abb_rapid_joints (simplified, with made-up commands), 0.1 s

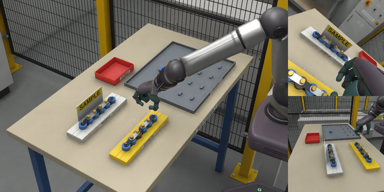R joints -53 24 -22 99 -28 32 60, 523 263 126, -1 -1 -100, 100 -7 0, 13, tips 17 27 106, 17 65 108, 6 44 74, -10 40 66, -21 39 60. Torso joints 644. Camera -27 1287 1125, 37 -68 -63, -88 -48 0
MoveAbsJ [-53.4,24.2,-21.6,99.3,-27.7,32.0,60.2], v10, fine, tool0;
g_MoveTo 12.8;
Set_thumb [17.0,26.5,106.2];
Set_index [17.5,65.2,107.5];
Set_middle [6.4,43.5,74.4];
Set_ring [-10.0,39.6,66.1];
Set_little [-20.9,38.7,59.6];
Set_torso [643.6];

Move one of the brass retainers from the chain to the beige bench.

MoveAbsJ [-54.4,27.8,-22.5,99.8,-28.3,28.5,63.7], v200, fine, tool0;
g_MoveTo 0.5;
Set_thumb [18.0,33.4,103.6];
Set_index [18.6,58.2,104.6];
Set_middle [6.4,43.6,72.9];
Set_ring [-10.0,40.9,64.9];
Set_little [-20.7,38.7,58.7];
